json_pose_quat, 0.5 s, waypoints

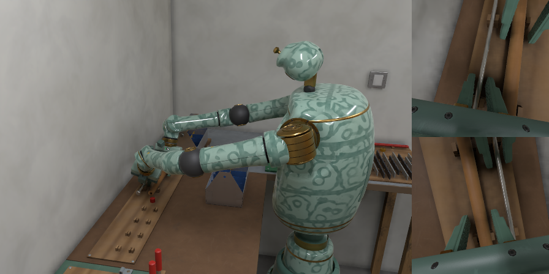R 643 -50 26, 8 32 -95, 97 18 14, 38. L 674 54 23, 34 -50 -80, -94 -17 -29, 20. Base. Camera -59 1295 786, 33 -87 -37, -93 -36 1
{"right": {"position": [0.643, -0.050, 0.026], "rotation": [0.070, -0.623, -0.764, -0.149], "gripper": 0.038}, "left": {"position": [0.674, 0.054, 0.023], "rotation": [0.073, 0.699, -0.641, 0.308], "gripper": 0.020}, "base": [0.000, 0.000, 0.000]}

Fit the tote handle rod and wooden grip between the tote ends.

{"right": {"position": [0.643, -0.048, 0.022], "rotation": [0.066, -0.627, -0.762, -0.146], "gripper": 0.000}, "left": {"position": [0.675, 0.052, 0.020], "gripper": 0.000}}
